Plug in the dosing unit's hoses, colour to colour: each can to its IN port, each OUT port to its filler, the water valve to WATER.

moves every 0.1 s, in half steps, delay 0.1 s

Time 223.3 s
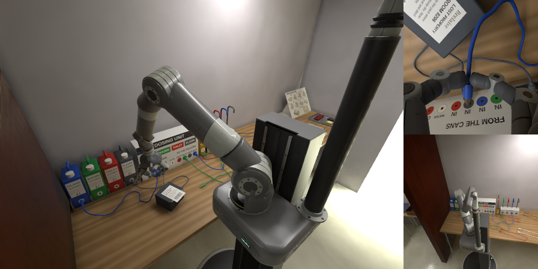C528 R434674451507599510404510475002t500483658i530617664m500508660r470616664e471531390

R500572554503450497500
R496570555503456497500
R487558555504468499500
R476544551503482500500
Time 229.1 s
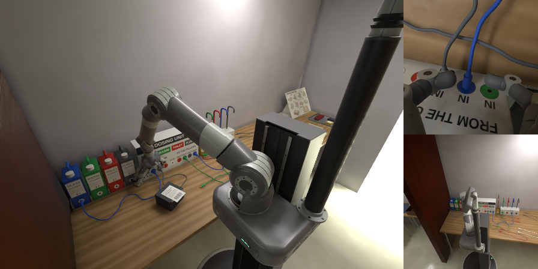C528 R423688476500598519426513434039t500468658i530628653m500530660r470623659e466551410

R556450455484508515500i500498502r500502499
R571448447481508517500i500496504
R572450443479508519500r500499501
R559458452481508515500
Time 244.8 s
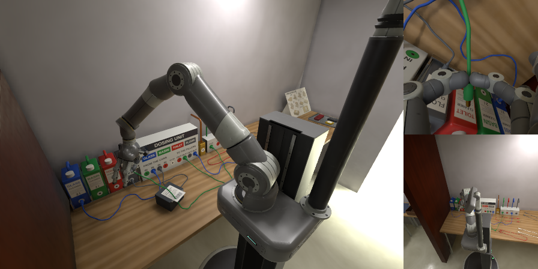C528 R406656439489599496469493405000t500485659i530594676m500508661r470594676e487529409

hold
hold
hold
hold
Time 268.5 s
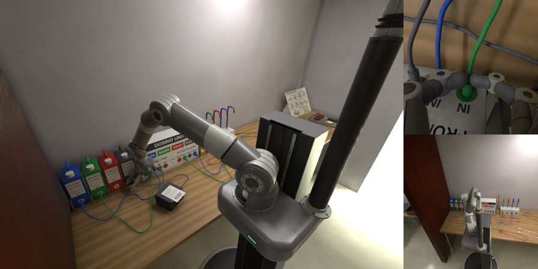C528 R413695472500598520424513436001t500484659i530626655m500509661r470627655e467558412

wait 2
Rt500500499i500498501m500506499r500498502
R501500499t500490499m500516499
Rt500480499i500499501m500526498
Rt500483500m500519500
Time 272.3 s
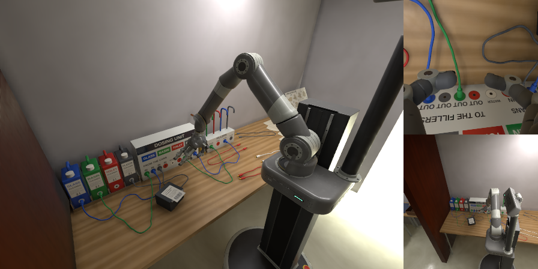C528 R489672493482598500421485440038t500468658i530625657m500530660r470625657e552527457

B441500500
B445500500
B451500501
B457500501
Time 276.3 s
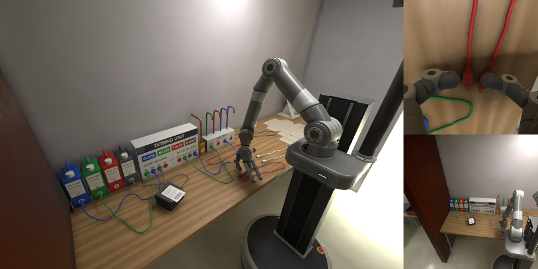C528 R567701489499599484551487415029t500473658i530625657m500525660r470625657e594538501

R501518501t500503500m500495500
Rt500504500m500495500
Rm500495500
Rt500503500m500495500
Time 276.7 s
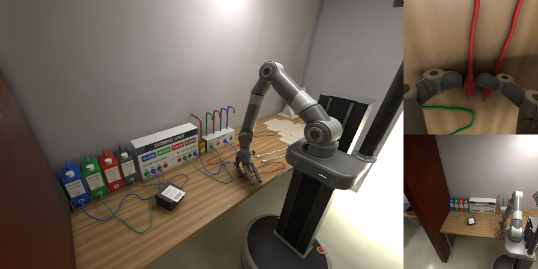C528 R567706489500599484550486414020t500476657i530625657m500519660r470625657e592541503

Rt500504500m500495500
Rt500504500m500495500
Rt500504500m500495500
Rt500504500m500495500
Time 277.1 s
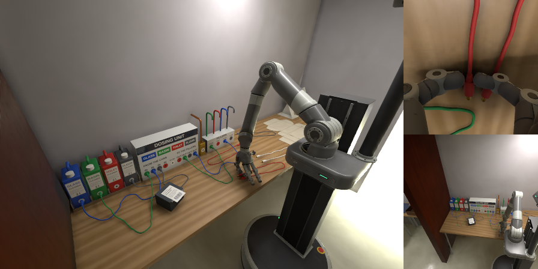C528 R567706489500599484550486414012t500479657i530625657m500514660r470625657e592542503

Rt500499500m500499500
Rt500504498i500496503m500493496r500498502
Rt500508495i500493506m500486490r500494505
Rt500510494i500493506m500484489r500492507
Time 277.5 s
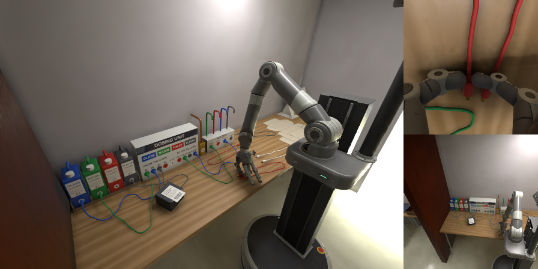C528 R567706489500599484550486414007t500481658i530624658m500511660r470625657e592542503

Rt500508497i500492506m500490495r500492506
Rt500506497i500492506m500491496r500492506
R500496500t500507497i500492506m500489495r500492506
R500478500t500509496i500492505m500487493r500492505
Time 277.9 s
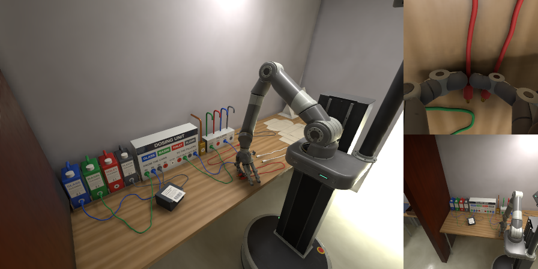C528 R567706489500599484550486414002t500483657i530615665m500508658r470615665e592542503

R499454499t500506497i500492505m500491495r500492505
R496434498500502500500t500505498m500493497r500495503
R487422498500504500500i500495503r500495503
R473414497501510501500t500503499i500499500m500496498r500499501e540438458
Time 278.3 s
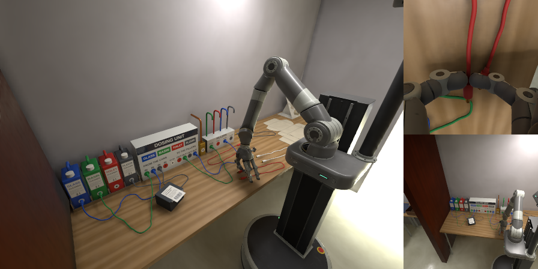C528 R567697489500599484549486414001t500483657i530606671m500508659r470607670e597534500

R459408496503516503500i500504497r500503498e533436446
R446404494503520503500i500508495r500507495e529442442
R439404493503524500500i500509494r500508494e526448439
R438402494503524500500i500507495r500507495e523454436
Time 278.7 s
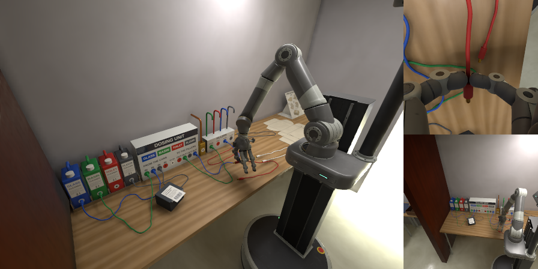C528 R560679488497599486542489410002t500483658i530606670m500508659r470607671e605520488

R439400493504522502500i500505496r500505496
R442400493501522501500t500504499m500495498
R445400493501522501500t500504498i500502499m500494497r500501499
R446396494501522501500i500500501m500493496
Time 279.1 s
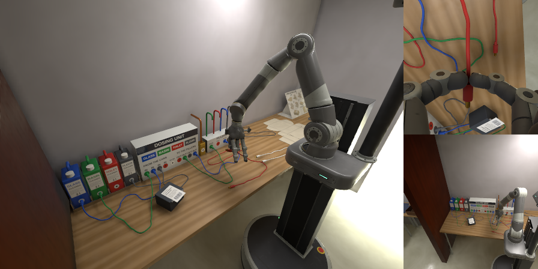C528 R547657487494599490525492403001t500484658i530614665m500508660r470614665e611510474

R451394493500520500500t500505498m500492496r500499501
R452396492500520500500t500506497i500497502m500491495
R454396493500520500500i500497502m500490495r500498502
R455394492499518499500t500507497m500489494r500498502
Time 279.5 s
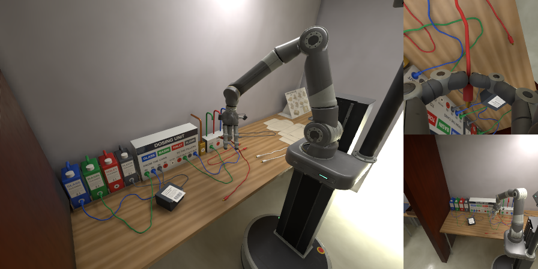C528 R534631485492599493507494400001t500484658i530615665m500508660r470614665e615504461

R456394493499518499500t500507496i500498501m500488493r500497502
R459402494500518500500
R463414495500516500500t500508495i500498502m500487492r500497502
R472434496500514500500
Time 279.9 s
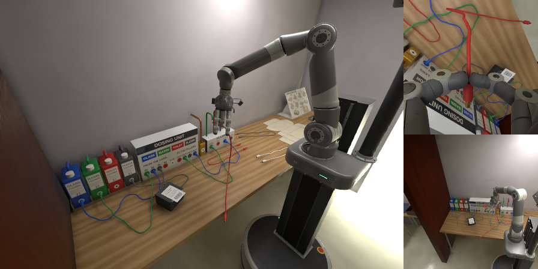C528 R525607483491599494492494400000t500484658i530611667m500508660r470611667e617502455

R480456499500510500500t500509495i500497502m500486491r500498502
R490478501i500499501m500485490r500498502
R499494501
R500500500t500510494i500498501m500483489
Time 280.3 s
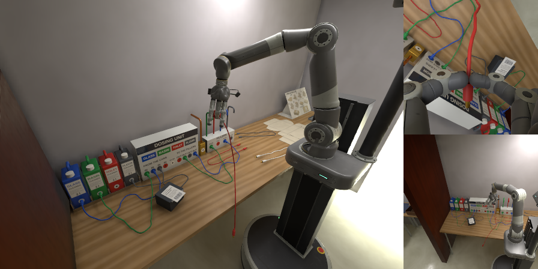C528 R520597483490599495485494401000t500484658i530610669m500508660r470610668e617502454

Rt500511494i500500499
hold
Rt500512493i500497501m500482488
Ri500495503m500481487 B504500500
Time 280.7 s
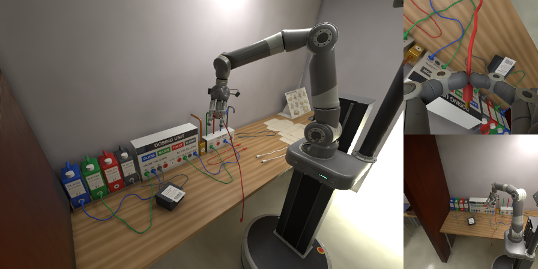C528 R520597483490599495485494401000t500485658i530609668m500508661r470609670e617502454

B513500500
Rt500513492i500496503m500479486r500499500 B523500500
B532500500
Rt500514491i500497502m500478484r500498501 B540500500
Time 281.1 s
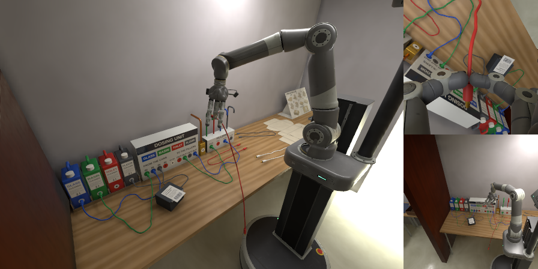C528 R516597480490599495485493401000t500485658i530605671m500508661r470608670e612502451

Rt500513491i500496502m500479485r500494503 B547500500
Rt500510494i500495503m500484489r500492505 B553500500
Rt500508495i500495503m500486491r500492504 B559500500
Ri500495502r500493503 B563500500
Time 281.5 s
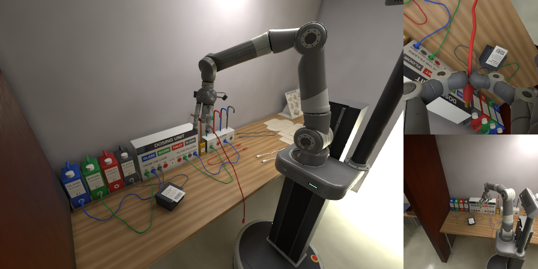C528 R500597467490599495485493401000t500485658i530601674m500508661r470603672e596502438

Ri500498501r500496502 B565500500
Ri500499500r500496501 B566500500
Ri500498500 B566500500
B565500500
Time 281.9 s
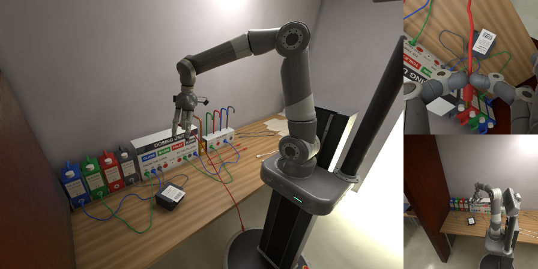C528 R479597452490599495485493401000t500484658i530596676m500508661r470597675e573502421

B561500500
B556500500
B551500500
B544500500
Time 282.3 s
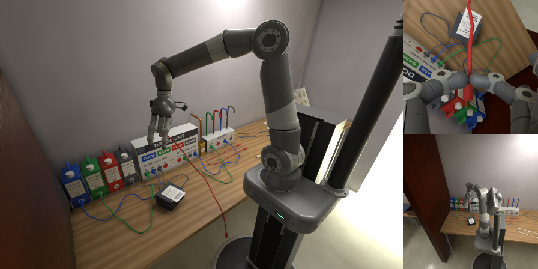C528 R454597433491599495485494401000t500484658i530594676m500508661r470594676e550502405

B536500500
B528500500
B518500500
B508500500
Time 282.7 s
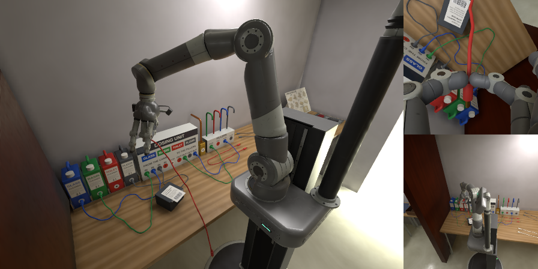C528 R440597423491599495485494401000t500484658i530594676m500508661r470594676e537502395

hold
R504498502499500501500
hold
hold
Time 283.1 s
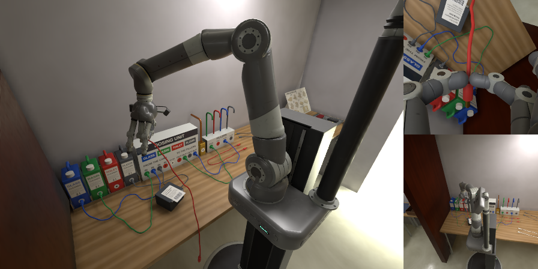C528 R439597422490599495485493401000t500484658i530594676m500508661r470594676e536502393

hold
hold
hold
hold
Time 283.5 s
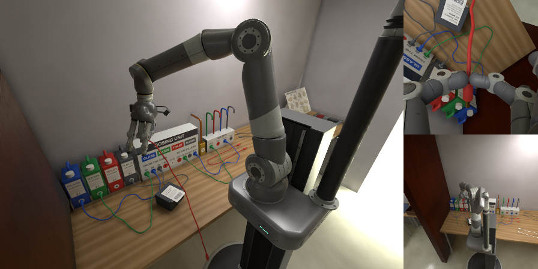C528 R439597422490599494485493401000t500484658i530594676m500508661r470594676e536502393

hold
hold
hold
hold
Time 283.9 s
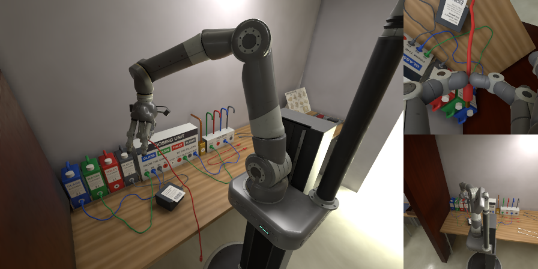C528 R439597422490599494485493401000t500484658i530594676m500508661r470594676e536502393

hold
hold
hold
hold
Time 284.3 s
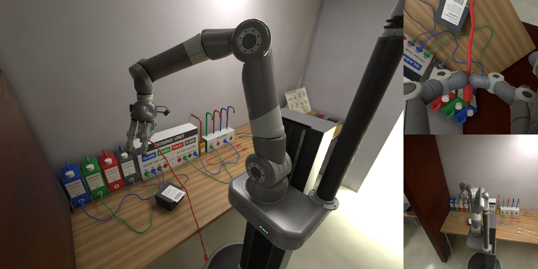C528 R439597422490599494485493401000t500484658i530594676m500508661r470594676e536502393

hold
hold
hold
hold
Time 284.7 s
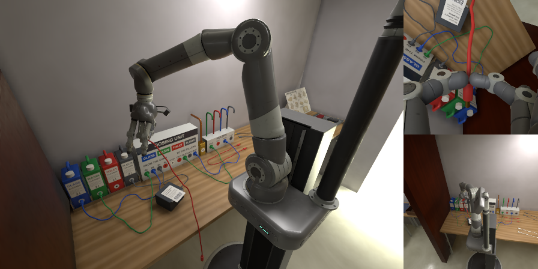C528 R439597422490599494485493401000t500484658i530594676m500508661r470594676e536502393

hold
hold
hold
hold
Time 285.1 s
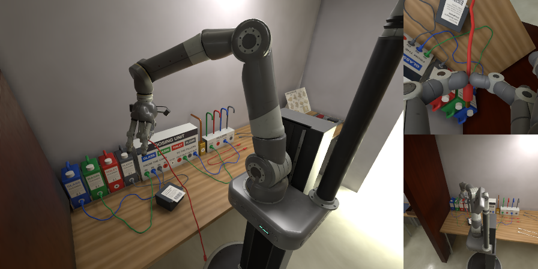C528 R439597422490599494485493401000t500484658i530594676m500508661r470594676e536502393

hold
hold
hold
hold
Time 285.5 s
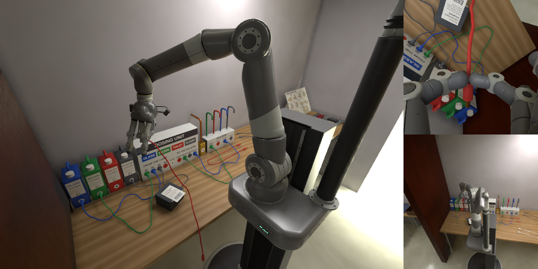C528 R439597422490599494485493401000t500484658i530594676m500508661r470594676e536502393

hold
hold
hold
hold
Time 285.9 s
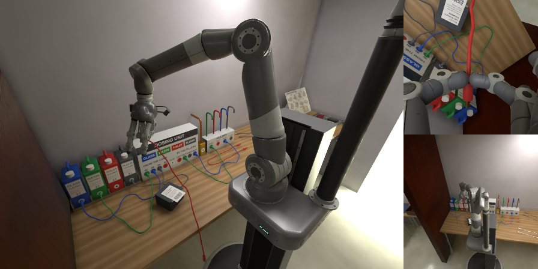C528 R439597422490599494485493401000t500484658i530594676m500508661r470594676e536502393

hold
hold
R512490516500502500500
R526476535500504500500
